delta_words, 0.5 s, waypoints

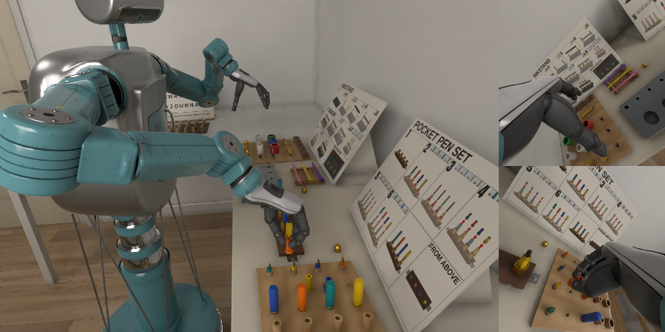R 51 399 533, 8 100 -2, 96 -8 -26, 2, tips 15 38 124, 24 54 125, 7 56 125. L -14 267 1147, 0 100 0, -100 0 -3, 96, tips 15 12 123, 21 -106 124, 4 -106 125. Base. Camera 492, -3 40 92, 100 7 0

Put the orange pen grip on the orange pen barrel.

R right 4 up 40 away 98 ccw 32 close 2t501509497i498495498m500496498 L right 0 B500500500
